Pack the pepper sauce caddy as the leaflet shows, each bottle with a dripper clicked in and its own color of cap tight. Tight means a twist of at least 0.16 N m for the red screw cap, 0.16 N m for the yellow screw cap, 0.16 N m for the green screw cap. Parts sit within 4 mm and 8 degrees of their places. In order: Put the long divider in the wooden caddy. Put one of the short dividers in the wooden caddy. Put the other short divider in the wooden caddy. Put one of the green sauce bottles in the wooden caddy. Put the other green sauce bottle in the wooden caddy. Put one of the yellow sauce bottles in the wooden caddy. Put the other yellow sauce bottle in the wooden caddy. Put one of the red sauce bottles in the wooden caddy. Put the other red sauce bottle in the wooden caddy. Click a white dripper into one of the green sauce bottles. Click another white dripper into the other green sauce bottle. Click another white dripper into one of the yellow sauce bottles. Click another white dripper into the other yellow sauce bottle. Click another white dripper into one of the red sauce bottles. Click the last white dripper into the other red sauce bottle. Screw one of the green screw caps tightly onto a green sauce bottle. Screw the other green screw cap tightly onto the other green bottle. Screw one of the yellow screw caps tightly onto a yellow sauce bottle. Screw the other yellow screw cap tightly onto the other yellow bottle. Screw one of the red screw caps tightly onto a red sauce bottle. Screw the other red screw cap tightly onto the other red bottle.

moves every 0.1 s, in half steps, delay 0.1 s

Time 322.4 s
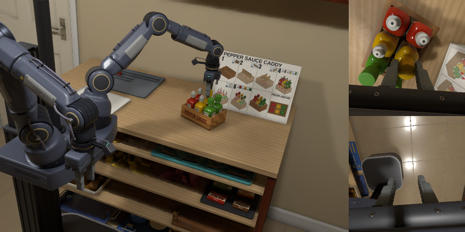C530 R449682459500600500462500408040e385591490 L557706663500600500541500591029e487616643

L499498502500612500500
L500498500500610500500
L500498500500612500500
L500500500500612500500
L498500499499614502500e495514522
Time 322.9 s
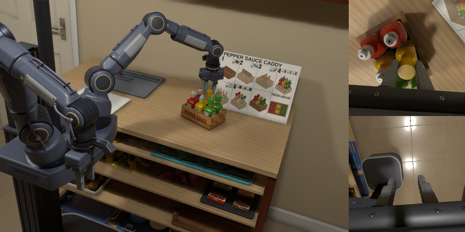C530 R449682459500600500462500408040e385591490 L557706664500600500599500516029e486618648

L499500497499612502500
L499500497499612502500
L497500496500614500500
L496500498500612500500
L496500498502614501500
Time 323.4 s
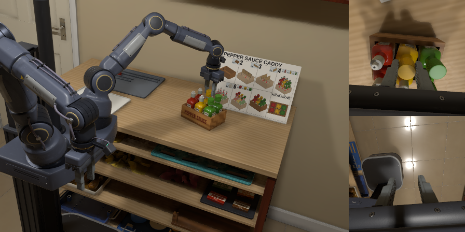C530 R449682459500600500462500408040e385591490 L558706663501600500567499426029e485621652

L496500498501614503500e497514519
L495500497501614503500
L495500497501614503500
L496500495502612501500
L495498497502610501500e495514518
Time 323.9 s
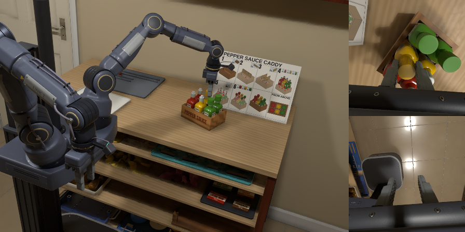C530 R449682459500600500462500408040e385591490 L558706663500600500473500404029e483623657

L496500498502612501500
L496500500500614500500
L496500500500614500500
L496498500502610501500
L496498500502612501500
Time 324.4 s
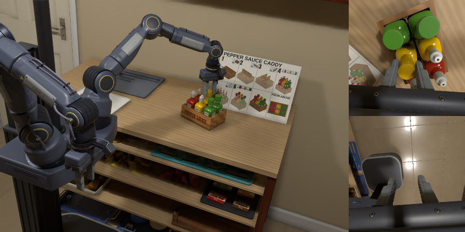C530 R449682459500600500462500408040e385591490 L557706662500600500404500471029e482626661

L497498501500612500500e495516518
L497498501501612498500
L497498501501612498500
L497500501501612498500
L499500502501610498500
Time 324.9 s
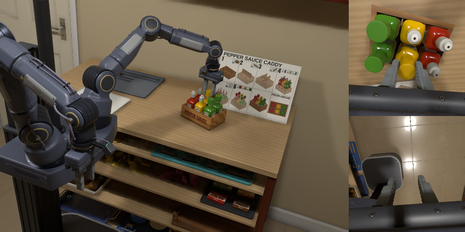C530 R449682459500600500462500408040e385591490 L557706662499600500424500565029e481629665

L499500502501604498500e496518516
L499498502499568497500
L500498500499530497500
hold
hold
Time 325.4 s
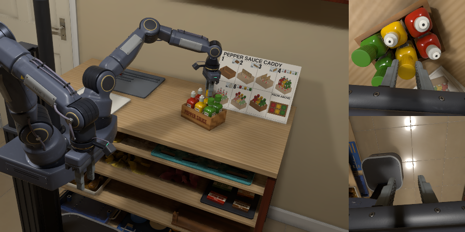C530 R449682459500600500462500408040e385591490 L557706663500600500475500597029e480632667

L500498500501498498510
hold
hold
hold
L496498498500492500500
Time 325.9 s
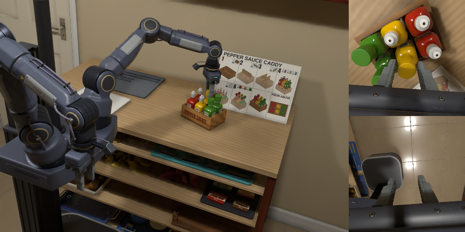C530 R449682459500600500462500408040e385591490 L557707663500600500474500597039e480632667

L497498496500456500500
L499498497500414500500
L499498497501394498500
L499498497501390498500
L499498497500388500500e504490488
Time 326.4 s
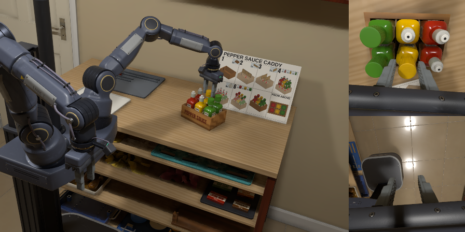C530 R449682459500600500462500408040e385591490 L557707662500600500424500565039e481630665

L501496498498386499500
L500498500500388500500
L500498500501388498500
L500498500501386498500
L499498502500386500500e504492488
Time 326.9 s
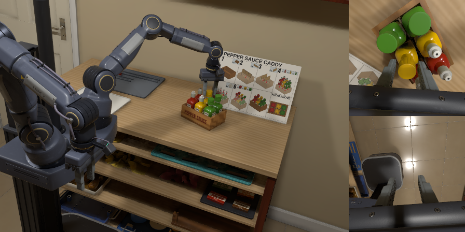C530 R449682459500600500462500408040e385591490 L558707662500600500404500471039e482626661

L499496502500388500500
L500498500500388500500
L500498500500388500500
L497498501500388500500
L496498503501388498500e502492488
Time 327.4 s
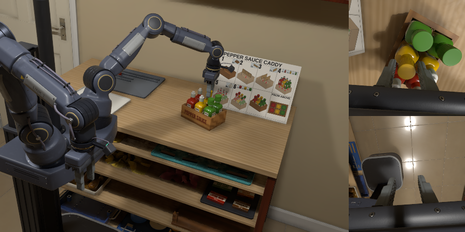C530 R449682459500600500462500408040e385591490 L558707663500600500473500404039e484624657

L496498503501388498500
L496498503498386499500
L497496501498388499500
L497498501500386500500
L496498500500388500500
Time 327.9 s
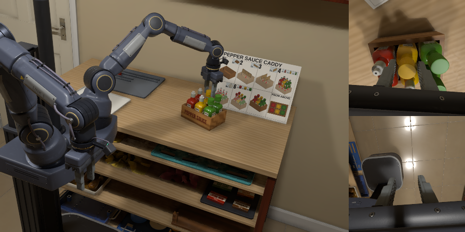C530 R449682459500600500462500408040e385591490 L558707663500600500566500425039e484621653

L496498500500386500500e502492488
L495498502501386498500
L496498500501390498500
L496498500500388500500
L496498498500388500500
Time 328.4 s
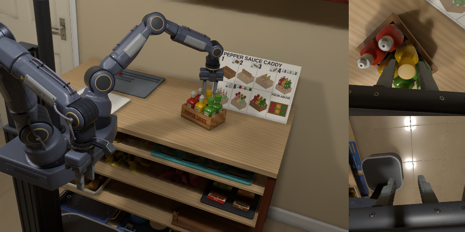C530 R449682459500600500462500408040e385591490 L557707663500600500599500515039e486619649

L496498498500386500500
L495496497500386500500e503494486
L495498497501386498461
L496498498501390498500
L497498496500396500500
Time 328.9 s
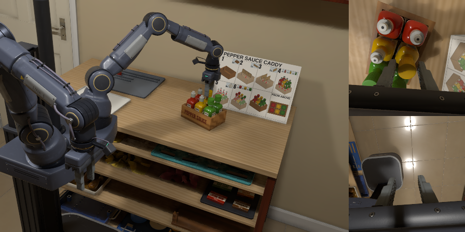C530 R449682459500600500462500408040e385591490 L557707663500600500541500591039e487617645

L498498499500432500500
L498500499500472500500
hold
hold
L497500501500548500500
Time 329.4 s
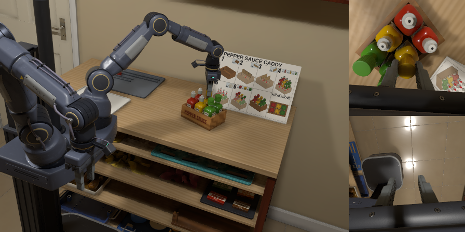C530 R449682458500600500462500408040e385591490 L557706663500600500501500600030e488616642

L499500502500592500500
L498500504500614500500e492508525
L499500502500614500500
L499500502500614500500
L499500502500618500500
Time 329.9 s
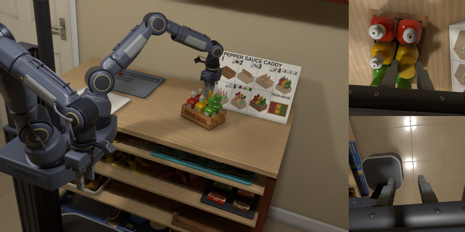C530 R449682459500600500462500408040e385591490 L557707663500600500574500567030e487617646

L500500500500616500500
L500500500500614500500e495510522
L500500500500616500500
L500500500500616500500
L498500499500614500500
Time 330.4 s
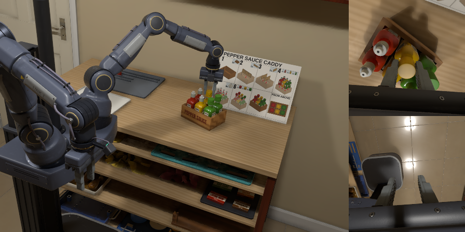C530 R449682459500600500462500408040e385591490 L558707663500600500596500472030e485619651

L499500497500616500500
L499500497500616500500e496514521
L499500497502616501500
L499500497500616500500
L497500496500614500500
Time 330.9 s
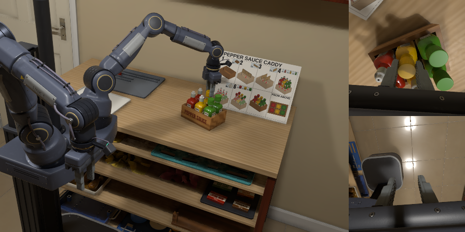C530 R449682459500600500462500408040e385591490 L558707663500600500526500403030e484622655

L497500496500618500500
L496500498500618500500e495514518
L496500498500616500500
L496500498500616500500
L496500498502614501500
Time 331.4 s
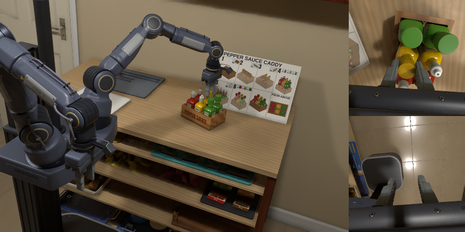C530 R449682459500600500462500408040e385591490 L558707663500600499430500429030e483625659

L496500498500616500500e494516520
L496500500500618500500
L496500500500616500500
L496500500501614498500
L496500500501614498500e493516517
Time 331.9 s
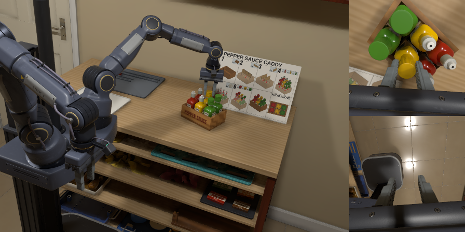C530 R449682459500600500462500408040e385591490 L557707662500600500403500523030e482628663

L496500500500616500500
L496500500500612500500
L497500501500598500500
L497500501500580500500
L497500501500546500500
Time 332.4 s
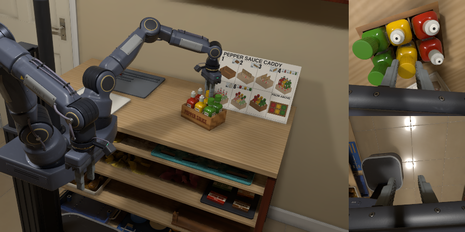C530 R449682459500600500462500408040e385591490 L557707663500600500462500592030e480631666

hold
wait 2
L498500499500500500510
L498500499500500500509
hold
hold
